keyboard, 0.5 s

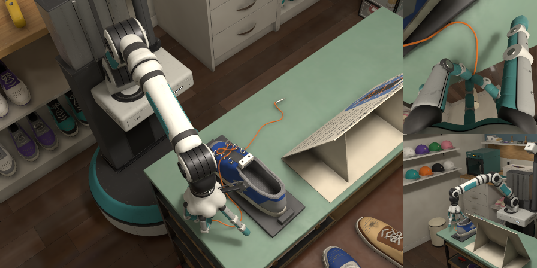R -70 1062 482, 3 100 -7, -69 -3 -72, 3, tips 0 -8 133, 101 -33 139, 6 7 133, -7 8 134, -102 -33 139. Base. Camera 1114, -7 81 58, 100 8 0

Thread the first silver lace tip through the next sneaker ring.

> d5 r129 w8 k19 e9 l13 x3
